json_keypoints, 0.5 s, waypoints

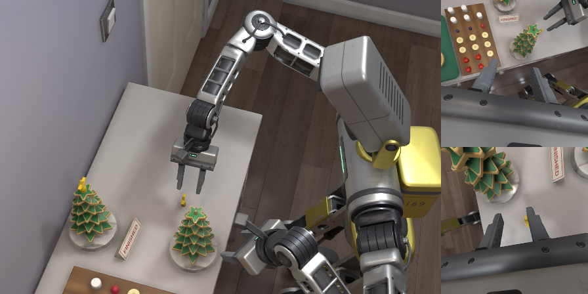R 476 -3 143, 11 45 -88, 97 -23 0, 40. L 375 258 359, 43 -38 -82, -66 -75 0, 55. Base. Camera 483 806 1564, -5 -55 -84, -100 0 6
{"right": {"points": [462.6, -57.1, 249.4, 446.9, 4.1, 143.2, 504.8, -9.5, 143.4]}, "left": {"points": [323.0, 303.9, 457.0, 350.1, 229.8, 359.0, 399.8, 286.4, 359.0]}, "base": [0.0, 0.0, 0.000]}

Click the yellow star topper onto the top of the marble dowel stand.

{"right": {"points": [479.3, -79.2, 182.3, 462.8, -24.5, 73.4, 515.3, -34.8, 73.5]}, "left": {"points": [323.3, 304.0, 456.3, 350.4, 229.9, 358.3, 400.1, 286.5, 358.2]}, "base": [-0.1, 0.0, 0.000]}
